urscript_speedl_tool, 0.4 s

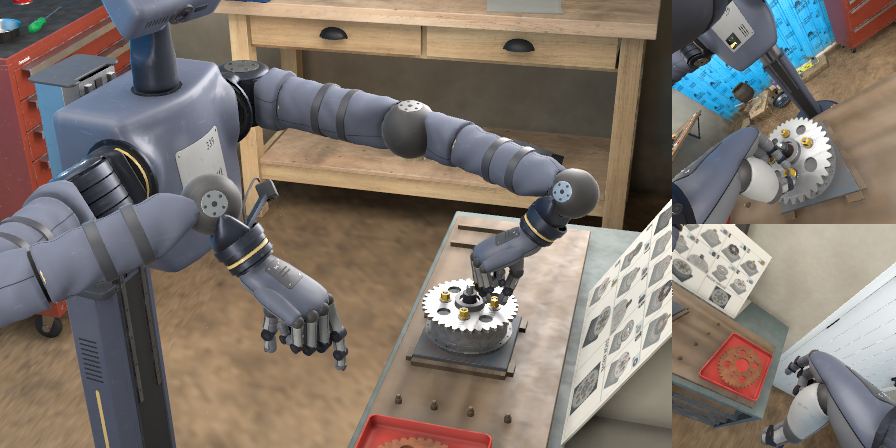R -65 724 1004, 0 100 0, 91 0 -42, 56, tips 15 -1 125, 15 95 126, 6 44 74, -10 40 65, -22 39 59. L 219 856 1319, -1 100 -1, 99 1 -14, 1, tips 15 -35 125, 17 -57 125, 7 -44 63, -10 -42 57, -22 -41 51. Base. Camera 1826, -2 48 88, 100 4 0

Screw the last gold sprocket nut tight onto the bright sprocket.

speedl(in_tool([0.000, 0.000, 0.000, 0.00, 0.00, 0.00]), a=5) # right
rq_move(106) # right
set_thumb([0.000, 0.000, 0.000]) # right
set_index([0.000, 0.000, 0.000]) # right
set_middle([0.000, 0.000, 0.000]) # right
set_ring([0.000, 0.000, 0.000]) # right
set_little([0.000, 0.000, 0.000]) # right
speedl(in_tool([0.001, -0.001, -0.008, -0.01, 0.01, -0.15]), a=5) # left
rq_move(255) # left
set_thumb([-0.002, 0.036, 0.012]) # left
set_index([-0.005, -0.032, 0.013]) # left
set_middle([0.000, 0.000, 0.000]) # left
set_ring([0.000, 0.000, 0.000]) # left
set_little([0.000, 0.000, 0.000]) # left
set_base([0.000, 0.000, 0.000])
